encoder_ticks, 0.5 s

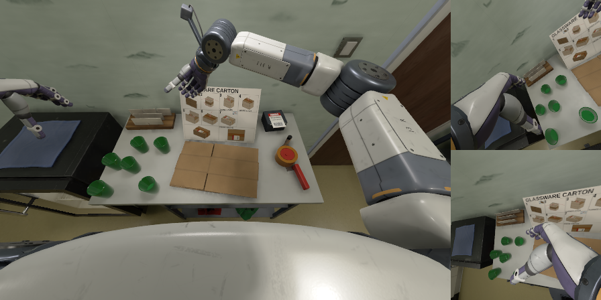R joints 88 13 -81 84 -98 59 -70, 566 167 418, -27 80 -53, 81 -11 -58, 96, tips 15 -12 123, 21 106 124, 4 106 125, -13 107 122, -28 104 102. L joints 7 63 35 120 71 -103 13, 415 467 438, 0 0 -100, -100 0 0, 96, tips 15 12 123, 21 -106 124, 4 -106 125, -13 -107 122, -28 -104 102. Torso joints 876. Base. Head 0 57. Camera 120 0 734, 54 0 -84, 0 -100 0
3049,2191,1127,3006,937,2722,1252,96,15,-12,123,21,106,124,4,106,125,-13,107,122,-28,104,102,2122,2763,2451,3413,2850,877,2194,96,15,12,123,21,-106,124,4,-106,125,-13,-107,122,-28,-104,102,876,0,0,2048,2048,2700

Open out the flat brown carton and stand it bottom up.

2878,2223,1125,3077,1083,2419,1681,96,15,-12,123,21,106,124,4,106,125,-13,107,122,-28,104,102,2121,2761,2452,3414,2849,877,2193,96,15,12,123,21,-106,124,4,-106,125,-13,-107,122,-28,-104,102,878,0,0,2048,2049,2700
